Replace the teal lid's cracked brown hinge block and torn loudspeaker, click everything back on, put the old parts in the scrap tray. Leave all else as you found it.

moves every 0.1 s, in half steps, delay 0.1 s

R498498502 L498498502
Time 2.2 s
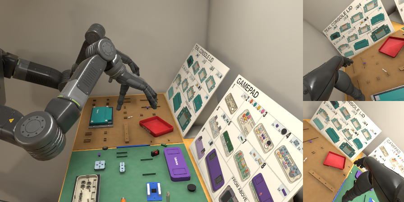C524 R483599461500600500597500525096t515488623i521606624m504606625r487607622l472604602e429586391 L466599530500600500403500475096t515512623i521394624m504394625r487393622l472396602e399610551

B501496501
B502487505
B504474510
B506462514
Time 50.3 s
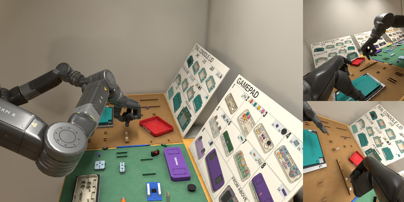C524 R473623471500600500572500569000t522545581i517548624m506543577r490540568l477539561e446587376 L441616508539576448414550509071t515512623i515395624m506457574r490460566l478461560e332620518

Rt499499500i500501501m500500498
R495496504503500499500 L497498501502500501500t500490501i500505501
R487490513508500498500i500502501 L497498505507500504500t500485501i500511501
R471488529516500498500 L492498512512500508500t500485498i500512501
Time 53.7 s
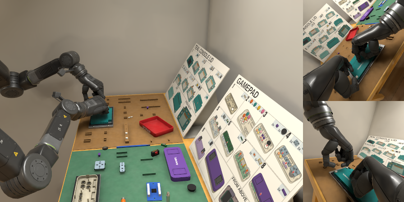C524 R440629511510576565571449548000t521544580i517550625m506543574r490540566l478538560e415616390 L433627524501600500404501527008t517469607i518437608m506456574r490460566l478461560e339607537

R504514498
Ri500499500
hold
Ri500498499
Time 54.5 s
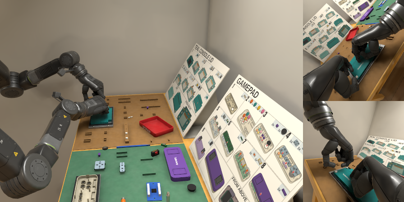C524 R440629511510576565571449548000t521544580i517550625m506543574r490540566l478538560e415616390 L433627524501600500404501527008t517469607i518437608m506456574r490460566l478461560e339607537

Ri500497499 L502522501
Ri500497499 L503522499
Ri500498499 L503516499
L503512499
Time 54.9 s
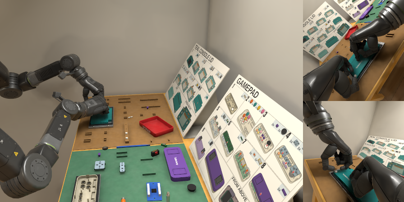C524 R441629511510576565571449548000t521544580i517549625m506543574r490540566l478538560e415616390 L433630525501600500404501527008t517469607i518437608m506456574r490460566l478461560e338608536

hold
Ri500498499 L503502499
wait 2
L501498498
Lt500497500i500503500
Lt500495500i500505500
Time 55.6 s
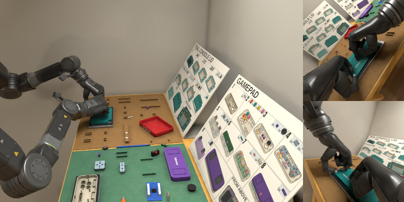C524 R441629511510576565571449548000t521544580i517548624m506543574r490540566l478538560e415616390 L433632525501600500404501527008t517469607i518437608m506456574r490460566l478461560e337608536

hold
Li501505500
Li501505500
Ri500499500 Lt500503500i501505500
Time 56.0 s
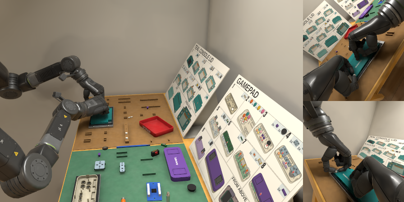C524 R441629511510576565571449548000t521544580i517548624m506543574r490540566l478538560e415616390 L433632525501600500404501527002t517465607i518441608m506456574r490460566l478461560e337608536

Li500505500
Lt500501499i500501499
Ri500499499 Lt500495498i500503498m500500499r500500499l501500499
Lt501491496i501506496m500500497r500500497l501500497
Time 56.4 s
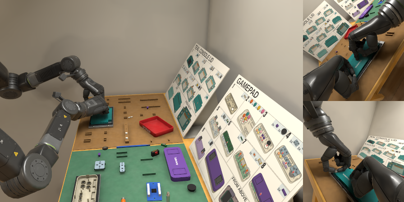C524 R441629511510576565571449548000t521544580i517549625m506543574r490540566l478538560e415616390 L433632525501600500404501527001t517467606i519446608m506456574r490460566l478461560e337608536

L501502498t501490496i502508495
Lm500500497r500500497
L501504498i502509495m500500497r500500497l501499497
Lm500500497
